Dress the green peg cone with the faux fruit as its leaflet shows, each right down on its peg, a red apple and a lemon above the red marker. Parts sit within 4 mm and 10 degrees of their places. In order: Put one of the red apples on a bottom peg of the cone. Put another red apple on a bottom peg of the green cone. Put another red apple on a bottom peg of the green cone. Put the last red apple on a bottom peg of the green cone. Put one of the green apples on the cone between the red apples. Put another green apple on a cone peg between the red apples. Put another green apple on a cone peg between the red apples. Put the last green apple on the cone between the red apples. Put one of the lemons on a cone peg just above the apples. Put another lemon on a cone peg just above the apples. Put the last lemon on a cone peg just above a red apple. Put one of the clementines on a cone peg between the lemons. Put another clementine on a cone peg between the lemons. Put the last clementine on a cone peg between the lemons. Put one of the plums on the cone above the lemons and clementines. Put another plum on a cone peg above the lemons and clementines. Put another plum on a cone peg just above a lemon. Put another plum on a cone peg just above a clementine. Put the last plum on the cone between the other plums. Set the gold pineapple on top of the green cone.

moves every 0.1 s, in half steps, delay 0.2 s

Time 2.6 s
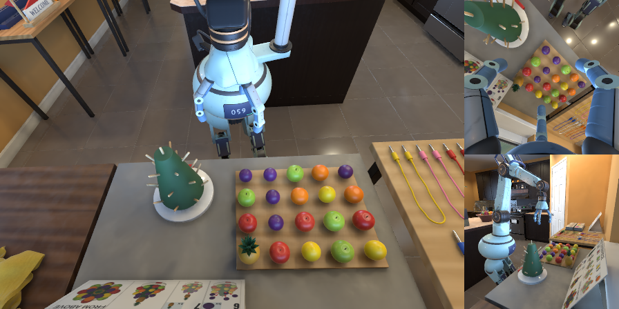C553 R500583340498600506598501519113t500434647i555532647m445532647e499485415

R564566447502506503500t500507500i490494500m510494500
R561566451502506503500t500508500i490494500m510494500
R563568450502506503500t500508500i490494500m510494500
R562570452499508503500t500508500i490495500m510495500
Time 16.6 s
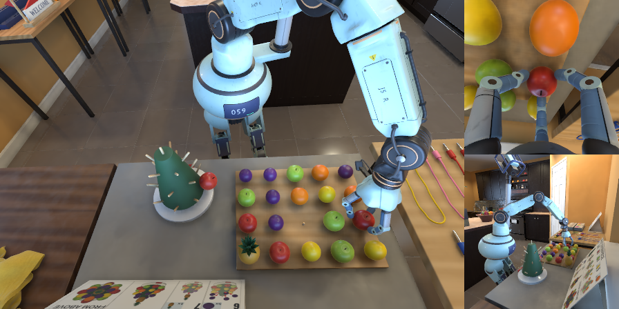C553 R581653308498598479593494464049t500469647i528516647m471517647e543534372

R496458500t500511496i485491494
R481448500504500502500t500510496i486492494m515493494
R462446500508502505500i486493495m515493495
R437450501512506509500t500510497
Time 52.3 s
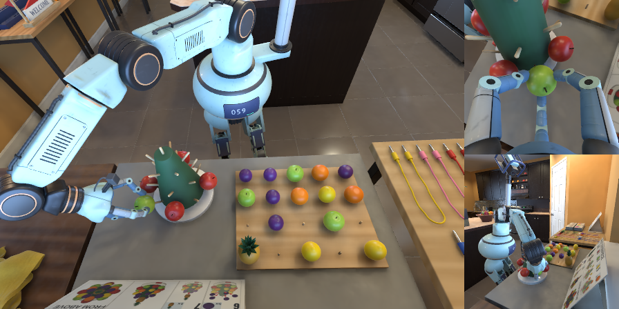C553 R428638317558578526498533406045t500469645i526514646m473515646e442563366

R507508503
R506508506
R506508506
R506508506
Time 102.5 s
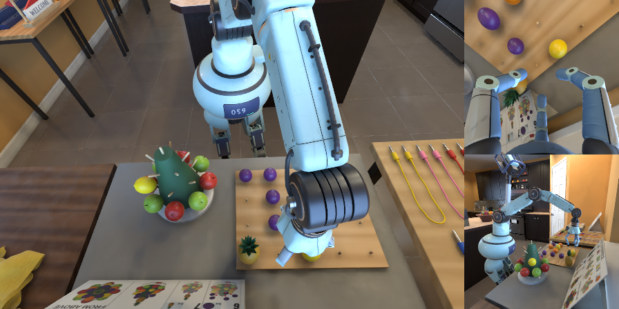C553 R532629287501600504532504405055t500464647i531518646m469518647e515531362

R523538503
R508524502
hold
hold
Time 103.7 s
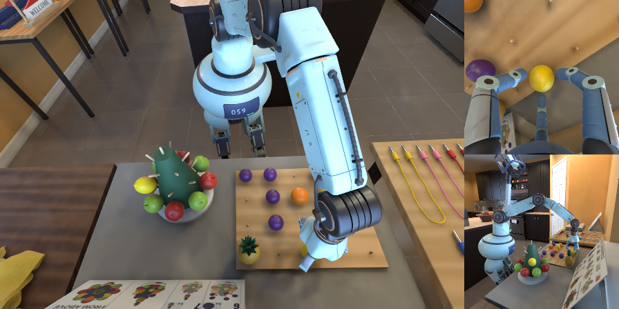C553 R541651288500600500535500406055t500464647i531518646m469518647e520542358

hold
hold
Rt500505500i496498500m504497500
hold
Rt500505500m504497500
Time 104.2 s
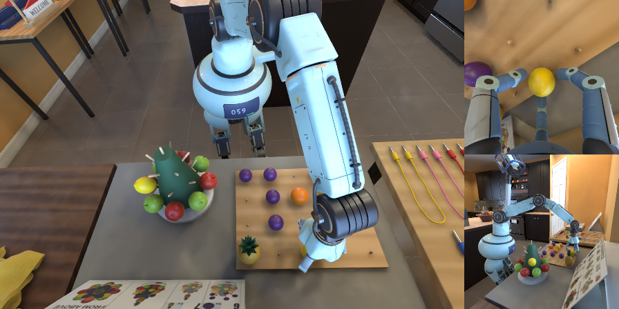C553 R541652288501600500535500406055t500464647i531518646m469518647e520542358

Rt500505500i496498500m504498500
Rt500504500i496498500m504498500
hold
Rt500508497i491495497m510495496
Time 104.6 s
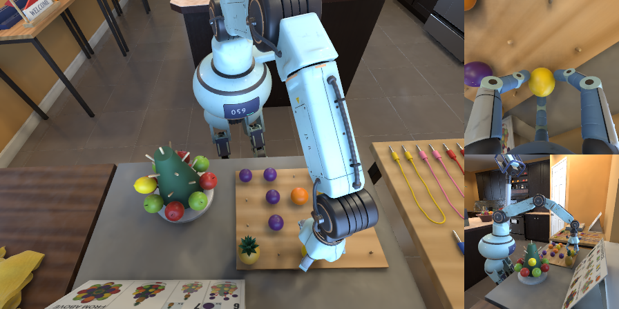C553 R541652288501600500535500406043t500471647i526515646m474515647e520542358

Rt500515494i482489492m519489491
R500496500t500518492i479487489m522487489
R500478500t500515494i481488491m519489491
R497456502501500502500t500514494i482489491m517490492
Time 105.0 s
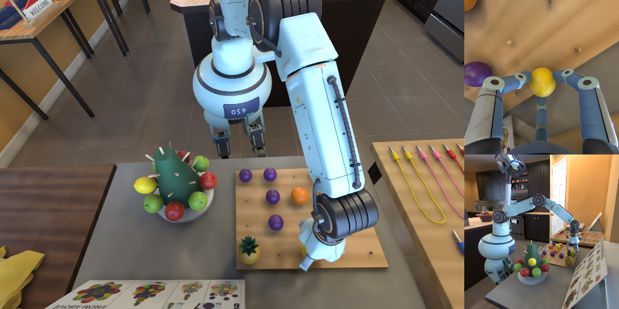C553 R541652288501600500535500406038t500473646i524514646m477513646e520542358

R481448511504498507500i483490492
R465450524508494514500t500513495m516491493
R445450533511492519500
R428446544515492524500
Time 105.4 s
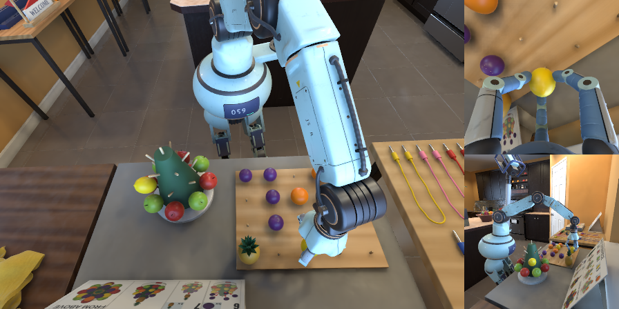C553 R537642291495600503537505407038t500473646i524514646m476513646e519535361

R418448550517492527500
R415452549517494527500
R412458547517494527500
R407462547519494528500
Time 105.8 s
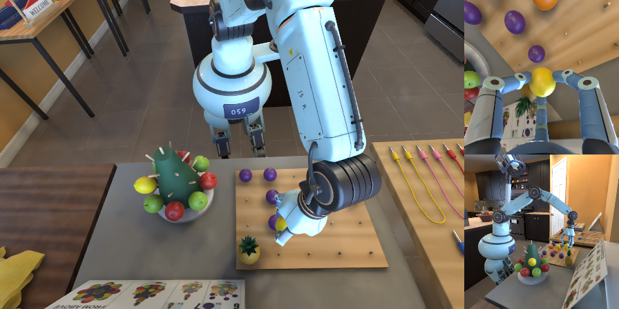C553 R522632300480597511540519410039t500473646i524514646m476513646e517527364

R407466547519496528500
R406470546518496526500
R402474546519494528500
R403482545519494528500
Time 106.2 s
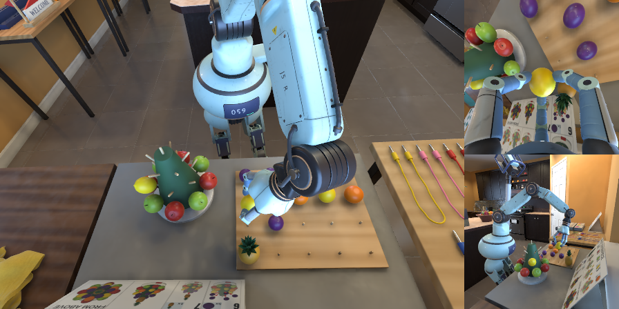C553 R498622312459588524537540416039t500473646i524514646m476513646e511520368

R408490542519494528500
R416496539518494526500
R439510530513496518500
R459518521
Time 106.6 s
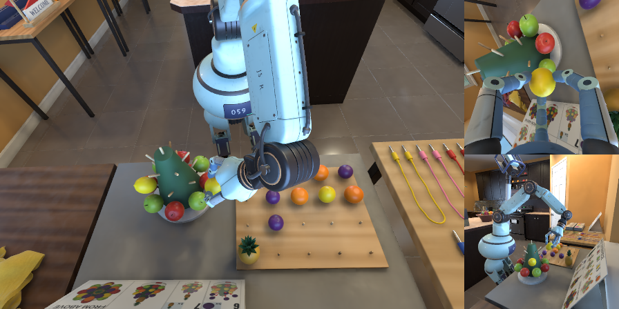C553 R480619320443576532532556424039t500473646i524514646m476513646e508518368

R478514511502500503500i484489492
hold
hold
hold
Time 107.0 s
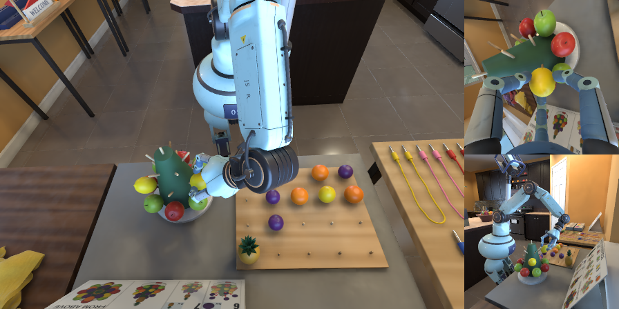C553 R472622324439571534530561426039t500473646i524514646m477513646e505519367

R500502500
R498506504
R497510507
R496510505
R495508503
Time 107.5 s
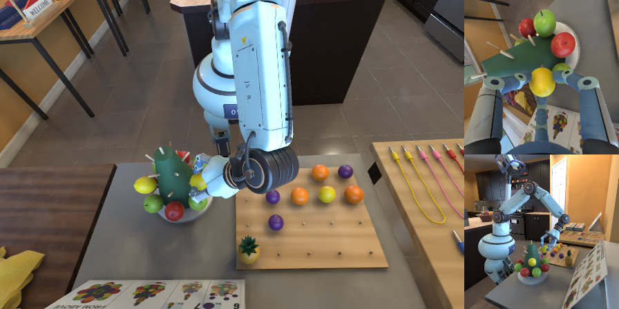C553 R472623325439571534530561426039t500473646i524514646m477513646e505520367

R493508504
R493508504
R493508504
R493508504
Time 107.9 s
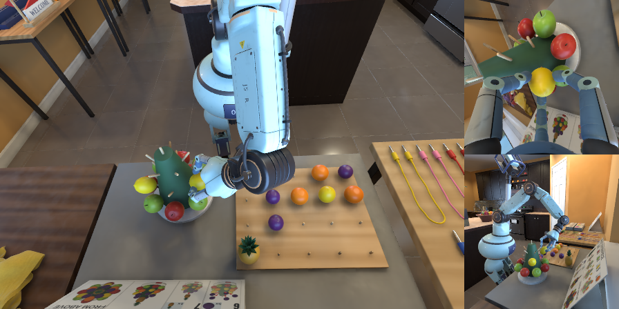C553 R471625325439571534530561426039t500473646i524514646m477513646e504520367

R493506504
R493506504
R493508504
R492508502
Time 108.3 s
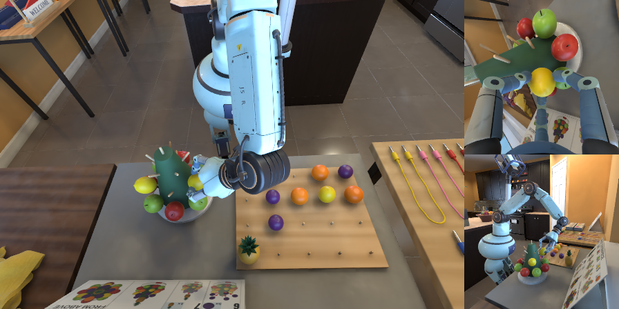C553 R469626326439571534530561426039t500473646i524514646m477513646e504521366

R492508502
hold
hold
R500500500
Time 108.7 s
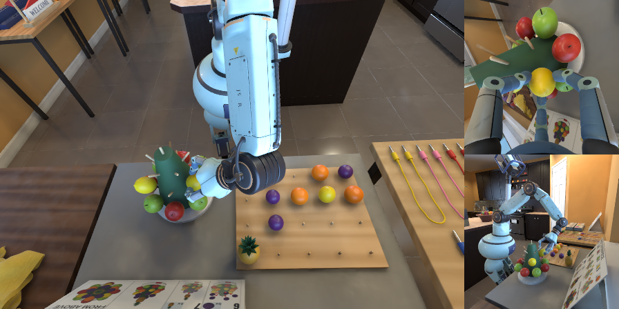C553 R468628327439571534530561426039t500473646i524514646m477513646e503521366

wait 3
Rt500510496i487491494m512493495
Rt500504499i495497499m504497499
Rt500499500i501501500m499501500
Rt500497500i503502500m497502500
Rt500495500i504502500m496502500
Rt500493500i506503500m494504500
hold
Ri502501500m497502500
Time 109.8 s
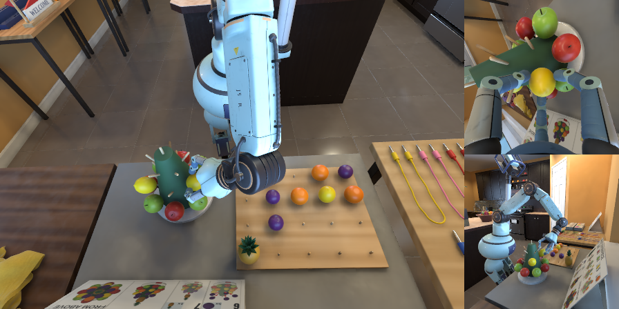C553 R468628327439571534530561426047t500469646i528516646m473515646e503521366

R502498499
R512486493
R527472486
R544470485500500496500
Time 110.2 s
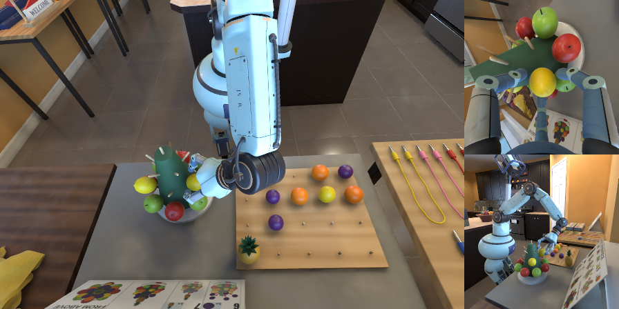C553 R468627327439571534529561426056t500464646i531518646m469518646e504521366

R557478486501498490500
R576488486500498484500
R593498490499498479500
R604506493499498475500
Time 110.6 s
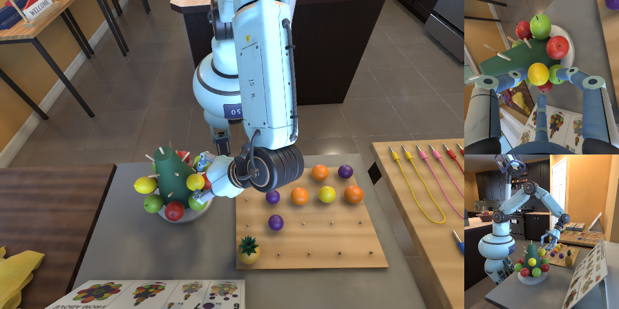C553 R477622324441573534532560427056t500464646i531518646m469518646e507519368

R603512496499498475500
R603514496499496475500
R607516498500498474500
R605518499499498475500
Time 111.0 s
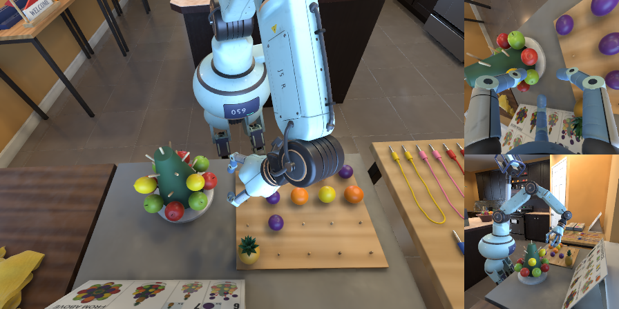C553 R502624322455584532545552427056t500464646i531518646m469518646e515519369

R606520501499498475500
R606522501499498475500
R602524501499498475500
R603524503498498473500
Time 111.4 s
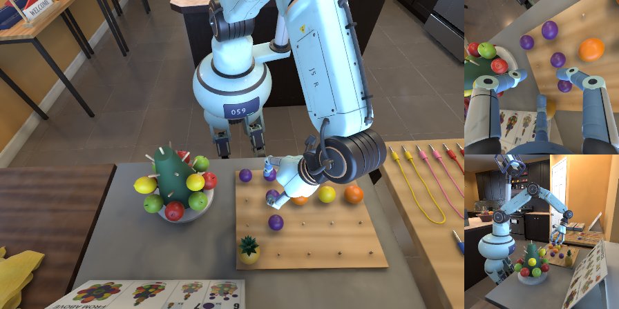C553 R526628322470590530555542428056t500464646i531518646m469518646e522522370

R601526504498496473500
R595526503498496473500
R585528504499498475500
R564528505497500480500
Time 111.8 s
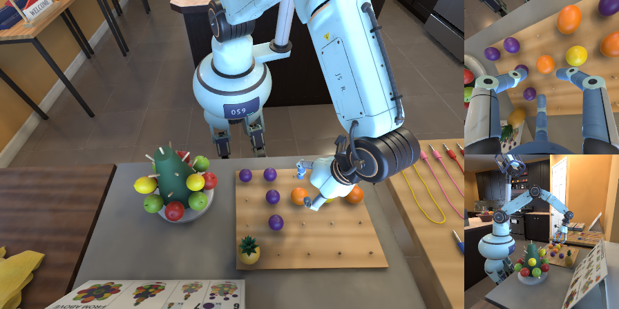C553 R546632322485594529563532429056t500464646i531518646m469518646e526524370

R538526505498500485500
R516518504
hold
hold
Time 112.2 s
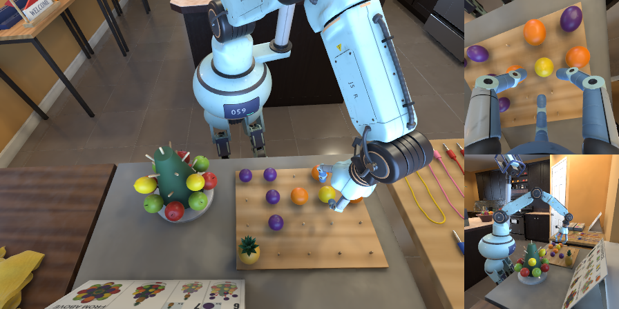C553 R561639323498596528568521430056t500464646i531518646m469518646e530528369

hold
R500518504
R498538508
R498550513
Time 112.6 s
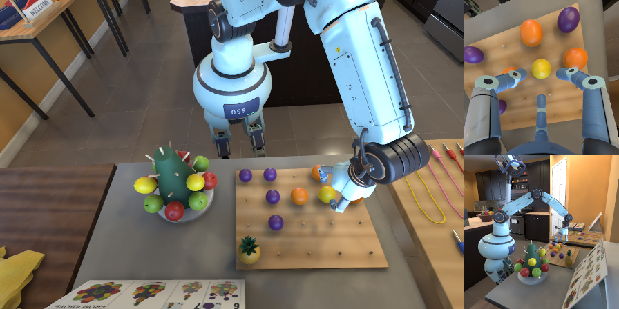C553 R562640324499596528568521429056t500464646i531518646m469518646e530528369

R497550514
R498538513
R500526507
R500514504
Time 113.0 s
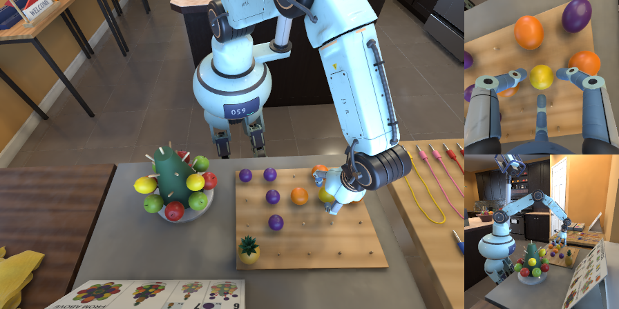C553 R561650326499596528568521429056t500464646i531518646m469518646e531532367

hold
hold
hold
Rt500505500i496498500m505497500
Rt500502500i497498500m503498500
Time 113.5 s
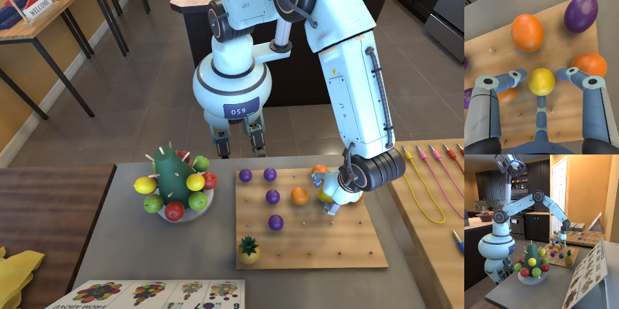C553 R561652327499596528568521429056t500464646i531518646m469518646e532533367

Rt500511497i486492496m514492496
Rt500504500i496498500m504498500
Rt500503501i498499501m502499501
Rt500507498i491495497m509494497
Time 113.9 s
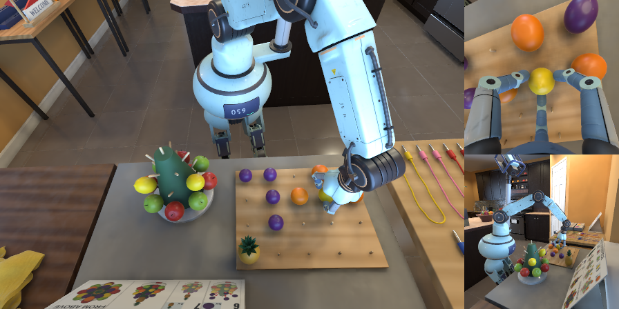C553 R561652327499596528568521429041t500470645i524514645m476514645e532533367

Rt500517492i477487488m523486488
R500502500t500524488i470482481m530482481
R500498500t500522490i473484484m528484483
R500478500t500522490i473484484m529483482
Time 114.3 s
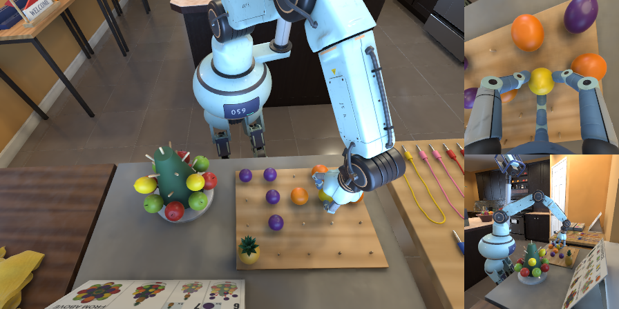C553 R561652327499596528568521429039t500472645i523513645m476513646e532533367

R496458500t500523490m530483482
R480448505501504495500
R461444510503510489500
R437444515501516483500
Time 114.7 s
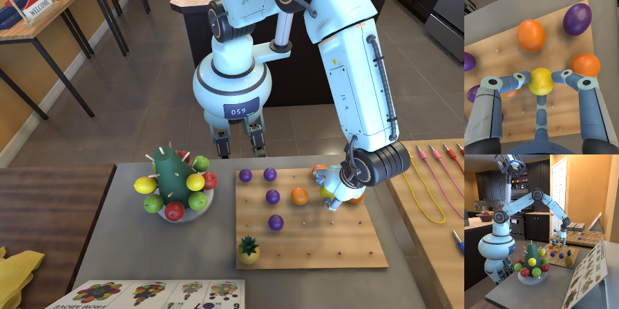C553 R560645327501596528567520429038t500472645i522513645m477514645e529528369

R419446521499520479500
R406450527499520479500
R404454531497520480500
R402458532494520483500t500522490m528483482
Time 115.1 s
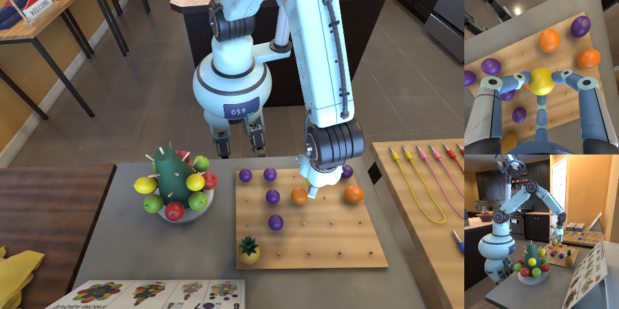C553 R543633332518595526559510420038t500472645i522513645m477514645e515512375

R403462533493520485500
R404466538493520488500
R405468540491520489500
R403472541489520490500
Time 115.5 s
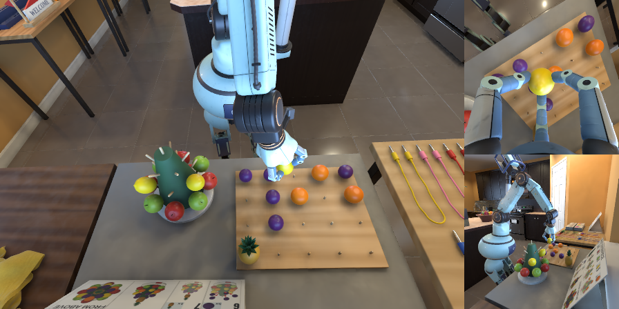C553 R522624339534593516546498411038t500472645i522513645m477513645e500500386

R402474543488522491500
R403476545486524492500
R403480545484526493500
R406484546484526496500
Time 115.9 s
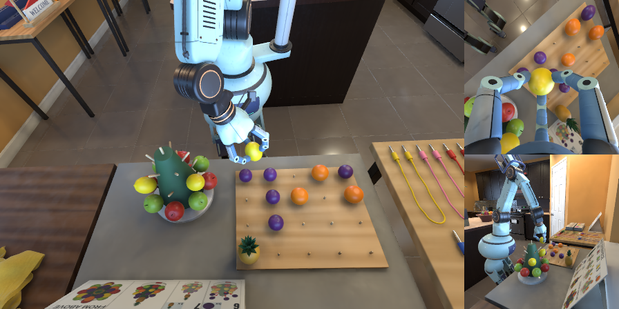C553 R504619347542591502532487406038t500472645i522513645m477513645e493494395

R404486547485528498500
R403490545483528499500
R405494544481530500500
R410500541482532502500
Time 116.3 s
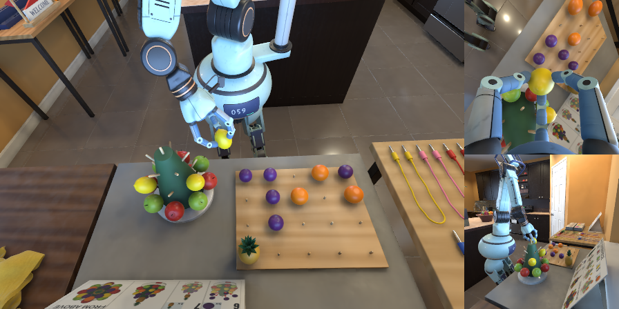C553 R480615358544587478508471405038t500472645i522513645m477513645e484488408

R414506536482532502500
R422510529482532502500
R428514521484532500500
R437518513487528501500
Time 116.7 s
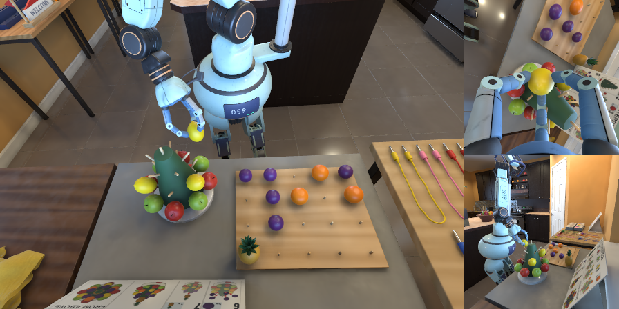C553 R461615365535582455486458411038t500472645i522513645m477513645e476488412

R451520504489522502500
R468524494494516501500
R482524485498510501500
R493516488
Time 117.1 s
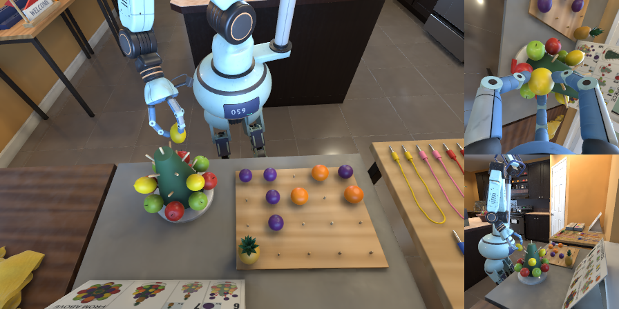C553 R449619366527578443471450418038t500472645i522513645m477513645e467491411

R498506497m529482481
hold
hold
R499500498498500501500
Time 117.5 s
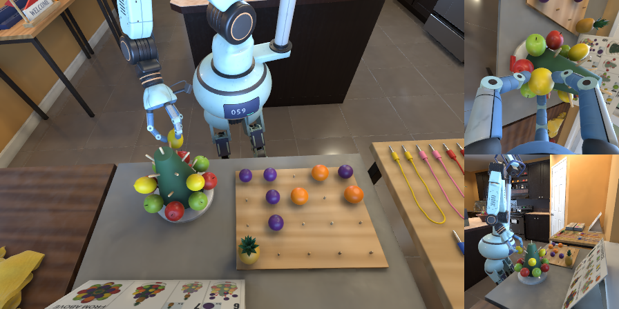C553 R448622364525578443469450419038t500472645i522513645m477513645e465493409

R499502494
R498504492
R498504492
R498506492
